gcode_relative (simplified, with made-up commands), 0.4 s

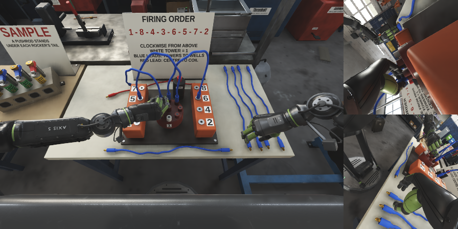R 308 -322 911, 1 -1 -100, 0 100 -1, 40, tips 15 19 124, 24 74 125, 6 74 125, -10 40 66, -21 39 59. L 439 43 992, 93 -33 -19, 34 94 1, 8, tips 14 -37 123, 23 -60 126, 6 -60 125, -11 -43 56, -22 -41 51. Base. Head 0 57. Camera 90 -5 1428, 54 0 -84, 0 -100 0

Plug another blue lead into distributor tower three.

T1 G91 G1 X1.4 Y0.4 Z-0.4 A0.0 B0.1 C0.0 S40.4
T2 G91 G1 X0.1 Y-4.1 Z10.3 A0.0 B0.0 C0.0 S0.0
M100 (base) 0.1 0.1 0.0
